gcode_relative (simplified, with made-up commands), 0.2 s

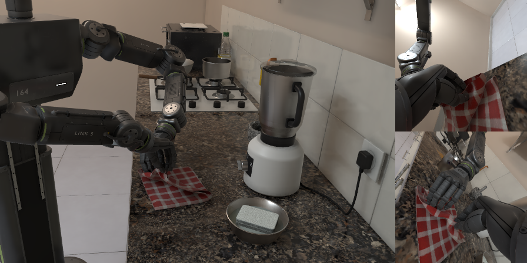R 470 122 87, 22 21 -95, -17 97 17, 0, tips 12 34 105, 18 44 106, 4 40 105, -11 38 102, -23 40 91. L 402 144 43, 40 -38 -83, 13 92 -36, 9, tips 13 -28 104, 18 -50 105, 4 -50 106, -10 -50 102, -23 -52 92. Camera 1042 -517 569, -54 74 -40, 80 60 5

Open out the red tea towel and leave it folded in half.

T1 G91 G1 X0.0 Y0.0 Z0.0 A0.0 B0.0 C0.0 S0.4
T2 G91 G1 X0.6 Y-2.0 Z-0.4 A0.0 B0.0 C0.0 S0.1
T2 M100 (thumb) 0.1 -3.4 0.0
T2 M100 (index) 0.0 3.7 0.0
T2 M100 (middle) 0.0 3.9 0.0
T2 M100 (ring) 0.0 3.7 0.0
T2 M100 (little) 0.4 3.7 0.0
